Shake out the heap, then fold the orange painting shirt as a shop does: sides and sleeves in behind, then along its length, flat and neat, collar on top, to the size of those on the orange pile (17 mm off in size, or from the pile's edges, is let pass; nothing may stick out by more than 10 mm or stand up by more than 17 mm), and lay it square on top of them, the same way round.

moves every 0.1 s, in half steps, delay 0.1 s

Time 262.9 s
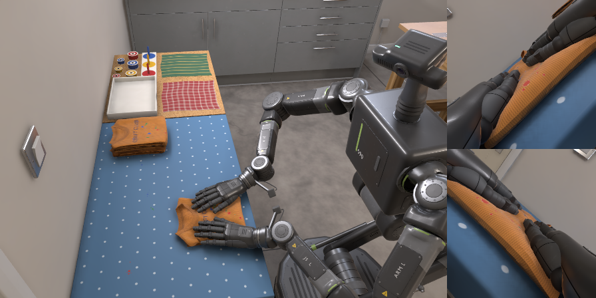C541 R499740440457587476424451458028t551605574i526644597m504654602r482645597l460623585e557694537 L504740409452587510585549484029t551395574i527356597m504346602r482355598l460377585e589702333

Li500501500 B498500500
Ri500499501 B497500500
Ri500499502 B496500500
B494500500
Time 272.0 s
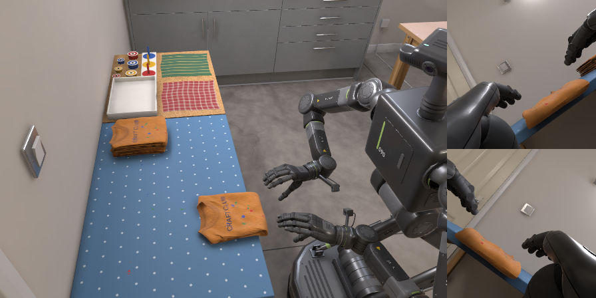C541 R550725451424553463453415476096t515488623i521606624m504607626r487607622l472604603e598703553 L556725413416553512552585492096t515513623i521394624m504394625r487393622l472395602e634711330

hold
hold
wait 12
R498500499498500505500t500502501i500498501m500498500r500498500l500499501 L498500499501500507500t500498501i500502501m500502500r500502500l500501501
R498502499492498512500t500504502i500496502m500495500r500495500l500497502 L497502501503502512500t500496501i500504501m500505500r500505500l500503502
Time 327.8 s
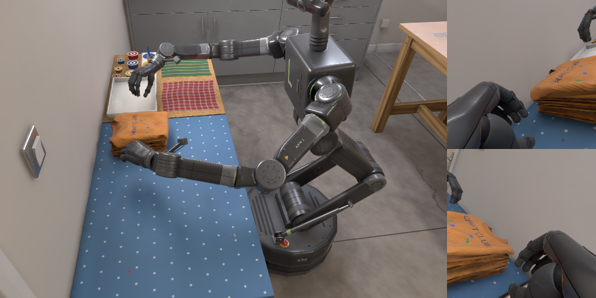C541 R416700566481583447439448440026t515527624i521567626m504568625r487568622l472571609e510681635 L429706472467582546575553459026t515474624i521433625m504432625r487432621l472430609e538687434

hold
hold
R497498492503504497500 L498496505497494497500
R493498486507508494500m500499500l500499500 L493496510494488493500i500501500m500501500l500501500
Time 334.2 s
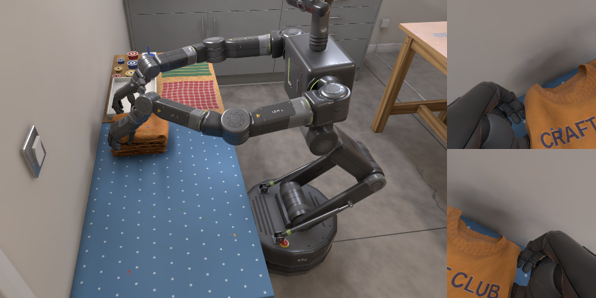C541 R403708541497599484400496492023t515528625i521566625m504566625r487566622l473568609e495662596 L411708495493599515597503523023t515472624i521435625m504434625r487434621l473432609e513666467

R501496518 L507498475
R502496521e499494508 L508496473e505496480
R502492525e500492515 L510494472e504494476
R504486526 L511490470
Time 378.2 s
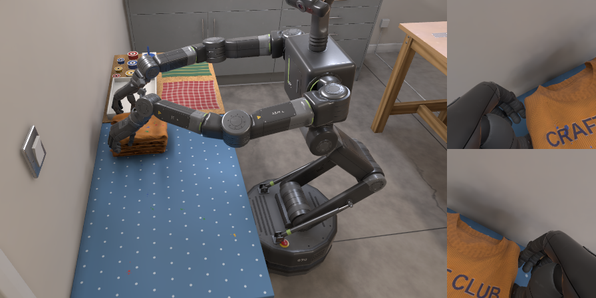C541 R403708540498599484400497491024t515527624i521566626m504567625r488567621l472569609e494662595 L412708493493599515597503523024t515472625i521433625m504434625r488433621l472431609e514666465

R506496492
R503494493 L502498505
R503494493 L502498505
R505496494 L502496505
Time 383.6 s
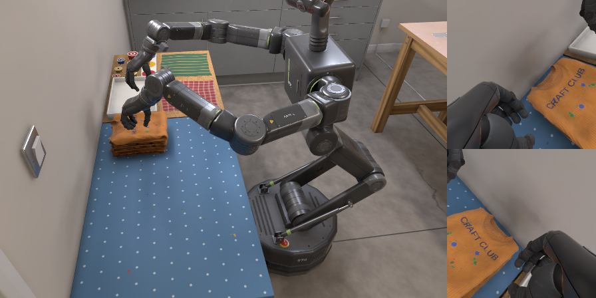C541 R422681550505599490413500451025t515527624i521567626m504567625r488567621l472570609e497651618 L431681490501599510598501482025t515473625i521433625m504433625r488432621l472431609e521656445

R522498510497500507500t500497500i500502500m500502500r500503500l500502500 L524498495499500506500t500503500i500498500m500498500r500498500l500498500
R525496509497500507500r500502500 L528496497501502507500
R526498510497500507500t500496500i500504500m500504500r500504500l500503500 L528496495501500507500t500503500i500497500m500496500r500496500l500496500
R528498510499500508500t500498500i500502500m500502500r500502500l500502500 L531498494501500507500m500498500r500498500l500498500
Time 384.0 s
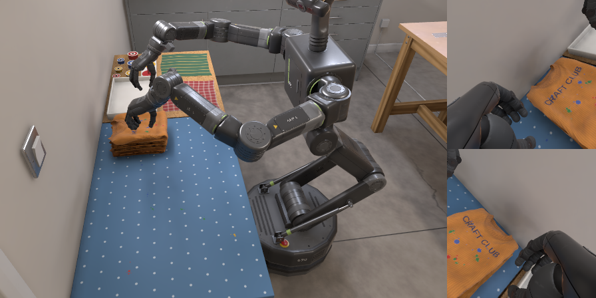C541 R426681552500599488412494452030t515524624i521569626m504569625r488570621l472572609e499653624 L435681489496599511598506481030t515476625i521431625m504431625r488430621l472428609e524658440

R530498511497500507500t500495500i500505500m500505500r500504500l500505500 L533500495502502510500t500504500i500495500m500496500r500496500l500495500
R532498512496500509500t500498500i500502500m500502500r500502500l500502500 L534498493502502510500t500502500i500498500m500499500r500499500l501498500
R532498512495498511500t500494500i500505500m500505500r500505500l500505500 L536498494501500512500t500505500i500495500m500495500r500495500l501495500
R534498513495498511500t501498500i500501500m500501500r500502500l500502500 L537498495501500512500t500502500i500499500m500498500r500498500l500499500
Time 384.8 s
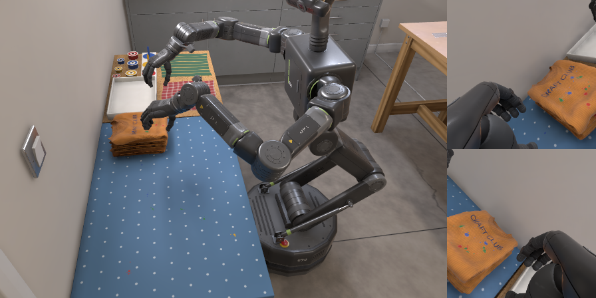C541 R438681557485597482415478453047t515516624i521578626m504578625r487578621l472580610e508657641 L449681487480597513596522480047t515484625i521423625m504422625r488422622l473420609e537664426

R537500515495500511500t500493500i500506500m500506500r500507500l500506500 L541500492501502512500t500507500i500493500m500493500r500493500l500493500
R537500515494500513500t500498500i500501500m500501500r500502500l500501500e530504535 L541500492501500513500t500501500i500498500m500499500r500498500l500499500
R537500515496498514500t500493500i500507500m500507500r500507500l500506499 L540500494501502513500t500507500i500494500m500493500r500493500l500494500
R537502515496498514500t500498500i500502500m500502500r500502500l501501499 L541500492502502514500t500502500i500498500m500498500r500498500l500499500
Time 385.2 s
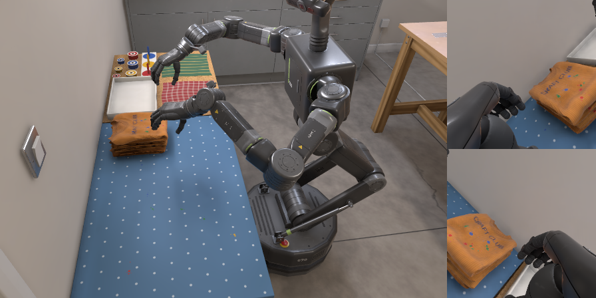C541 R445681560476595478418468453057t515511624i521582626m504582626r487583622l472585610e514659649 L457681485471595513593531480056t515489625i521417626m504418625r488417622l472415609e545666420

R536504514494498513500t500493500i500507500m500507500r500507500l501504499 L541502492502502514500t500507500i500493500m500493500r500493500l500495499
R536504512494498513500t500498500i500502500m500502500r500502500 L541506492501502513500t500503500i500497500m500497500r500498500l500498499
R536506512495498511500t500493500i500507500m500507500r500507500l500504499 L538508493501502512500t500508500i500493500m500492500r500493500l500493498
R536510514494498513500t500497500i500503500m500503500r500502500l500501500 L536508492503502512500t500504500i500497500m500497500r500497500l500496499
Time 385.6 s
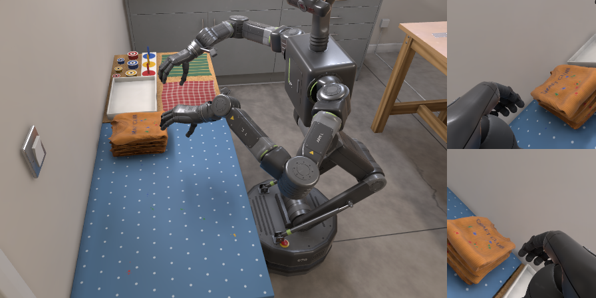C541 R452682563467591475422459453067t515506624i521588626m504588626r487589622l473589609e521661656 L465682484462591515589541479068t515494625i521412626m504412625r488411622l472410609e554668414

R534510513494498513500t500492500i500508500m500508500r500507500l500505499 L536508494502502514500t500508500i500492500m500492500r500492500l500493497
R534510513495498511500t500497500i500503500m500503500r500503500l500502500 L536510494501502513500t500504500i500496500m500497500r500496500l500497499
R532510512495498511500t500492500i500507500m500507500r500508500l500507497 L534512493501502512500t500508500i500492500m500492500r500492500l500494497
R530512511497498512500t500497500i500503500m500503500r500504500 L532512492501502512500t500504500i500496500m500496500r500496500l500496498
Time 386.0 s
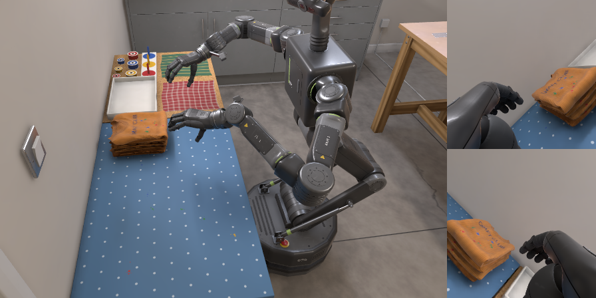C541 R459685565460587471426450454081t515499624i521595626m504595626r487595622l473594608e528663662 L472684482453587516584550478082t515502625i521405626m504405625r488404622l472405607e564670410

R526512510497498512500t500493499i500507499m500508499r500508500l500508496 L531510494501502512500t501506499i500494499m500493500r500493500l500494497
R525510509495498511500t500497500i500503500m500504500r500504500l499506497 L529510493500502511500
R525510507496498509500t500494499i500506499m500507500r500506500l499506497 L527510494500502511500t500505499i500495499m500495500r500495500l500496498
R523510508497498507500t500498500i500501500m500501500r500501500 L524510495500502509500t500502499i500498500m500498500r500498500l500499499
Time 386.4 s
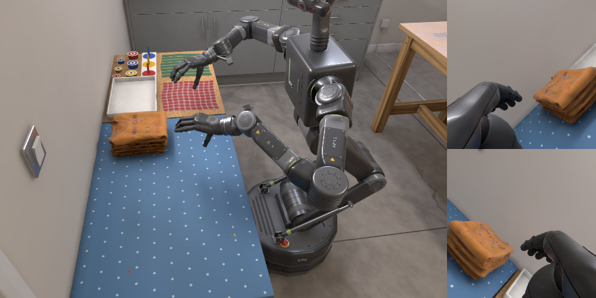C541 R464687567453582467432443455095t515492624i521602625m503602625r487602622l473598605e535665666 L478687481446582517579557477096t515508624i521398625m504398625r487397622l472398603e573671408

R521508507497498507500t501496499i500503499m501504500r500504500l499506497 L521508496501502507500t500503499i500497499m500496500r500497500l500498499
R517508506497498507500 L517506497501502507500
R512504503 L512504499
Rm500501500 Lt500501500i500497499
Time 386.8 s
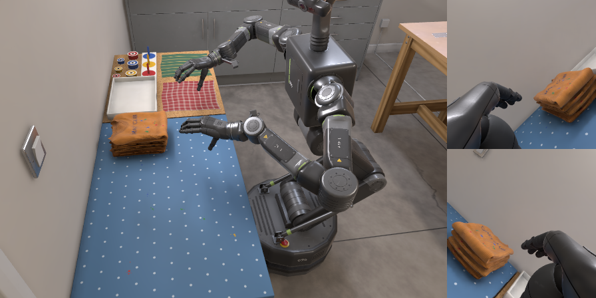C541 R468689568449579465435438455096t515488623i521605625m504606626r487607622l472604603e540666668 L482688480442579518576561477096t515512623i521397625m504394625r487394622l472396602e579671406

hold
hold
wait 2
R498500499 L500498500
L498500499
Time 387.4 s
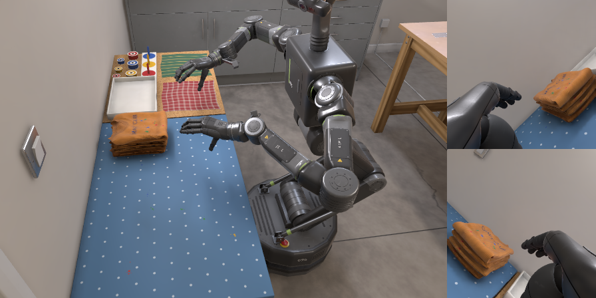C541 R468689568449579465435438455096t515488623i521605624m504606626r487607622l472604602e541666668 L482689481442579518576561477096t515512623i521395624m504393625r487393622l472396602e580671406

hold
hold
hold
hold
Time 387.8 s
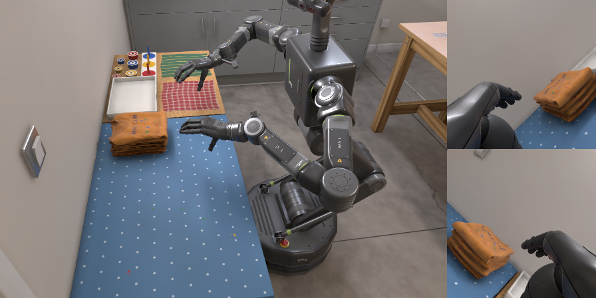C541 R468689568449579465435438455096t515488623i521605624m504606626r487607622l472604602e540666668 L482689480442579518576561477096t515512623i521395624m504393625r487393622l472396602e580671406

hold
hold
hold
hold
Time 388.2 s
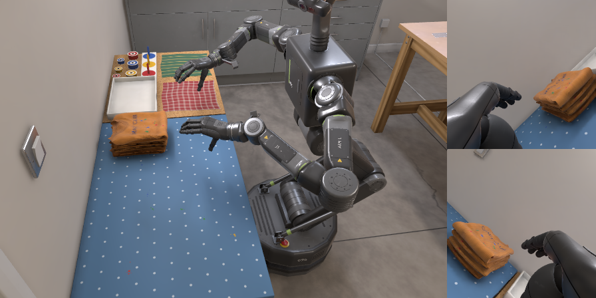C541 R468689568449579465435438455096t515488623i521605624m504606626r487607622l472604602e540666668 L482689480442579518576561477096t515512623i521395624m504393625r487393622l472396602e580671406

hold
hold
hold
hold
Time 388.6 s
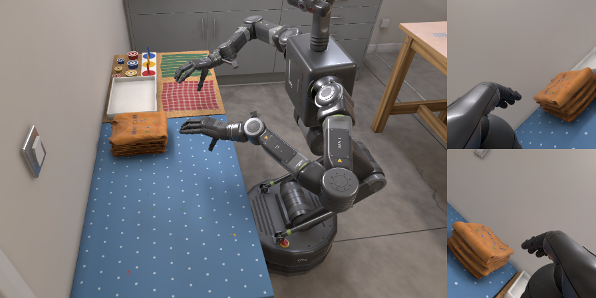C541 R468689568449579465435438455096t515488623i521605624m504606626r487607622l472604602e540666668 L482689480442579518576561477096t515512623i521395624m504393625r487393622l472396602e580671406

done
